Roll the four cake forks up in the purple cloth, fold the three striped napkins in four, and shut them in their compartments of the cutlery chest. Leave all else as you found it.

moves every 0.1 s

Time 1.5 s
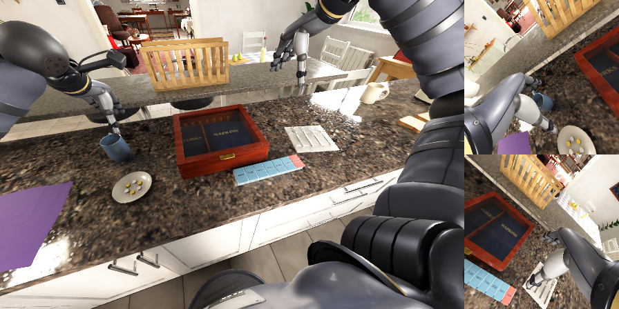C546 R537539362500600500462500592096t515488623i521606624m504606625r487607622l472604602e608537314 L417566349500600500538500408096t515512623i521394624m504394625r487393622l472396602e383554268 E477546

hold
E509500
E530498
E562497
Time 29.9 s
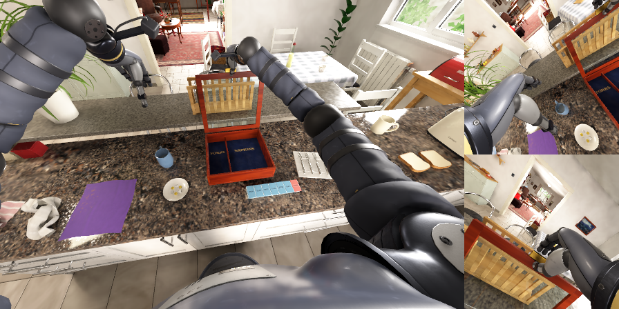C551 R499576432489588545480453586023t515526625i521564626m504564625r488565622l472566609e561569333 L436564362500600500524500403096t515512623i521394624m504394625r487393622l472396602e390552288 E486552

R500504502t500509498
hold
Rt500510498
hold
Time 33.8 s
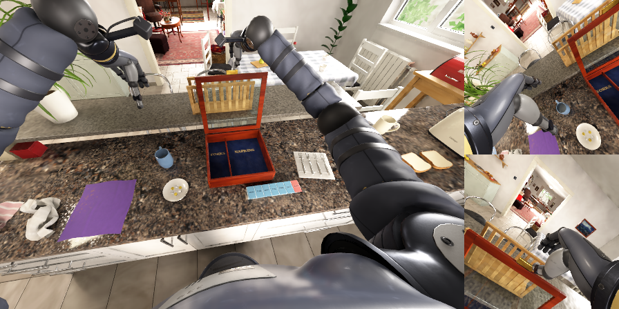C552 R505563420488589544476454586031t515523624i521569626m504570625r488571622l472573609e570567330 L433564359500600500521500402096t515512623i521394624m504394625r487393622l472396602e388552284 E486552

R531493473494491498500t500501500m500499500r500497500l500497500e537497491 L478497483500506500500
R534493471494491498500t501510498i500494499m500497499e538496489 L476497481500506500500
R535495472493491498500t500502500i500499500m500499500l500499500 L475498481500506500500
R535499474493489497500t501508498i500495499m500497499 L475499483500506500500
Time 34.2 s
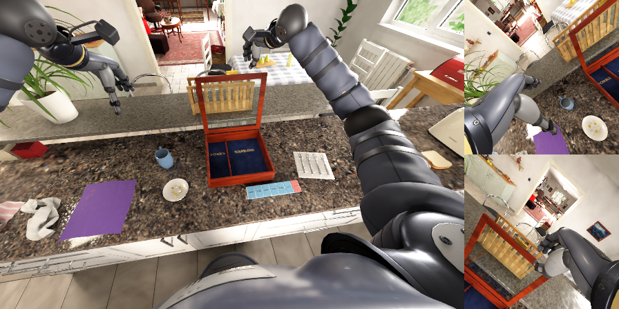C552 R519561408486593534463463585023t515529624i521566625m504568625r488568622l472571609e585566326 L422563352500600500512500401096t515512623i521394624m504394625r487393622l472396602e380554276 E486552

R536504476494487496500t499497501i500503500m500500501 L475499483500506500500
R537508478496486496500 L476498483500506500500
R538512479496485496500 L476498483500506500500
R538515480496484496500 L476497483500506500500
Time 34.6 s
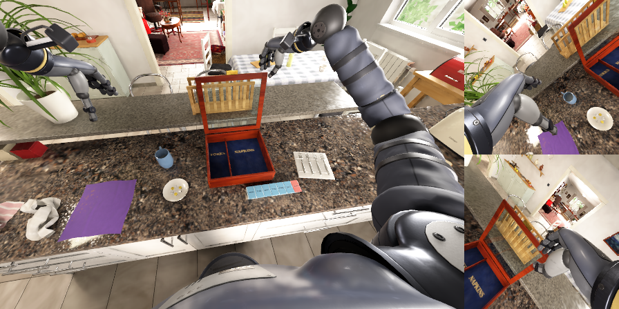C552 R535566398485596525443471577026t515526624i521568625m504568626r488568622l472571609e600567318 L411563345500600500503500400096t515512623i521394624m504394625r487393622l472396602e373556265 E486552

R537516482497484496500t500499500 L475497482500506500500
R536516482497485495500 L475499482499506500500
R536516482496485495500 L475499483499506500500
R537516482496485496500 L475498483500506500500
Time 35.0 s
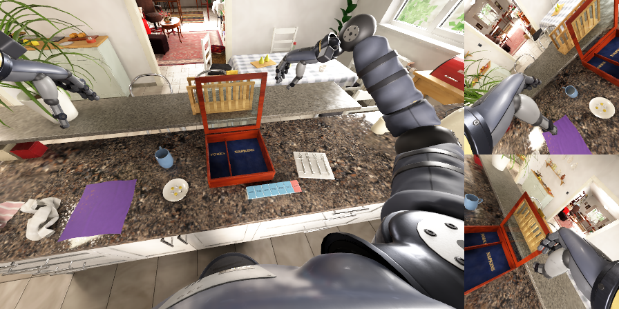C552 R551573390487598517425479563027t515526624i521568625m504568626r488568622l472571609e610568309 L400562337500600500494500400096t515512623i521394624m504394625r487393622l472396602e368557255 E486552

R537516482497484496500 L476498483500506500500
R537516482497484495500 L476498482500506500500
R536516482497485495500 L476498482500506500500
R536517482497485495500 L475498483500506500500
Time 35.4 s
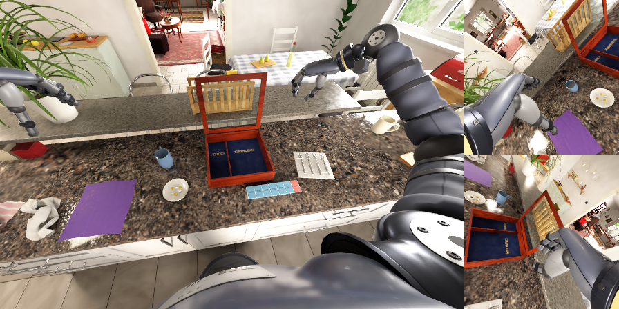C552 R567580382490599510411487544027t515526624i521568625m504568626r488568622l472571609e617568302 L390561330500600500485500401096t515512623i521394624m504394625r487393622l472396602e364557244 E486552

R536516482497484495500 L475498483500506500500
R536516482496484495500 L475498483500506500500
R536517482496485495500 L475498483499506500500
R536517481497485495500 L476498483499506500500
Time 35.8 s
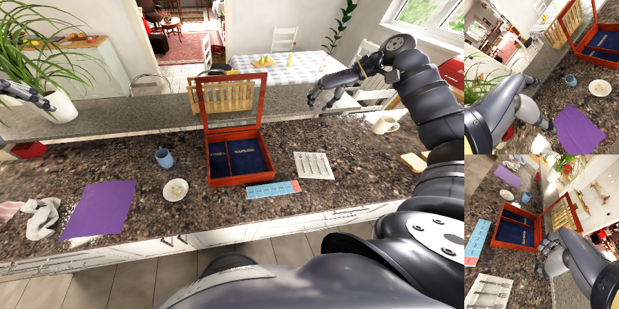C552 R583587373496600504403495523027t515526624i521568625m504568626r488568622l472571609e620567297 L379560322500600500476500403096t515512623i521394624m504394625r487393622l472396602e362556236 E486552

R535515482497485496500 L477498483500506500500
R528512485497487496500 L481499486500505500500
R519509489498491497500 L486499490500503500500
R510505495 L492500495
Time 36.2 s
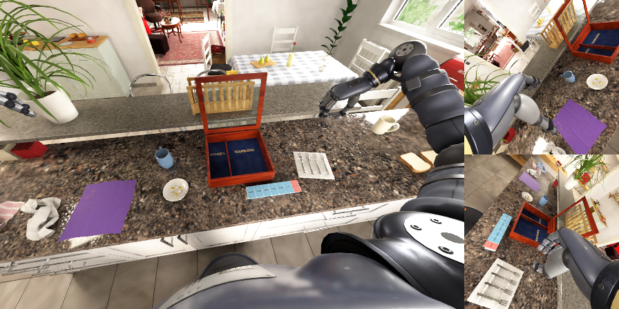C552 R594592367500600500400500507027t515526624i521568625m504568626r488568622l472571609e622566295 L371559317500600500470500405096t515512623i521394624m504394625r487393622l472396602e362556230 E486552

R504502499499499499500
hold
R500500501500500500500
hold
hold
